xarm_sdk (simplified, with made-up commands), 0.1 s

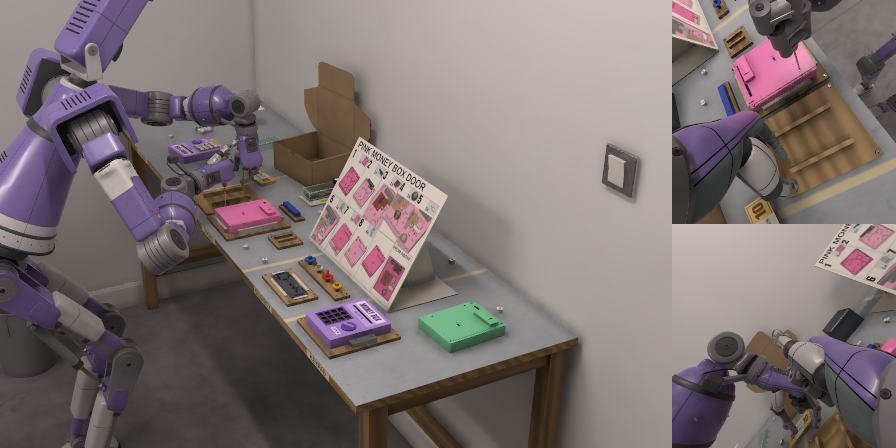R 462 10 166, 47 88 4, 88 -47 8, 0, tips 66 95 80, 23 44 59, 5 42 50, -12 41 47. L 531 81 68, -5 57 -82, -8 82 57, 18, tips 15 -24 124, 15 -70 125, 7 -43 74, -10 -40 66. Base. Camera -324 -2287 1122, 40 81 -44, 90 -44 0
right.set_servo_cartesian([461.5, 9.6, 166.4, 61.8, -84.6, 179.9])
right.set_gripper_position(0)
right.move_thumb(65.9, 94.6, 80.0)
right.move_index(22.7, 43.7, 58.9)
right.move_middle(5.4, 42.2, 50.4)
right.move_ring(-12.5, 41.5, 47.5)
left.set_servo_cartesian([530.6, 81.1, 67.6, 145.0, 0.1, -174.7])
left.set_gripper_position(156)
left.move_thumb(14.8, -23.8, 124.2)
left.move_index(15.4, -69.6, 125.4)
left.move_middle(6.5, -43.3, 74.4)
left.move_ring(-9.9, -39.9, 66.2)
base.move(0.0, 0.0, 0.0)

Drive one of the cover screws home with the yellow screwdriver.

right.set_servo_cartesian([450.8, 12.5, 165.2, 66.5, -84.8, 185.2])
right.move_thumb(64.7, 95.4, 79.9)
right.move_index(23.2, 47.9, 56.3)
right.move_middle(5.1, 46.6, 52.2)
right.move_ring(-12.6, 44.1, 46.7)
left.set_servo_cartesian([530.6, 81.3, 68.2, 145.0, 0.2, -174.7])
left.set_gripper_position(160)
left.move_thumb(14.7, -23.7, 124.2)
left.move_index(15.4, -68.7, 125.4)
left.move_middle(6.5, -43.4, 74.5)
left.move_ring(-9.9, -40.0, 65.5)
base.move(0.2, -0.1, 0.0)
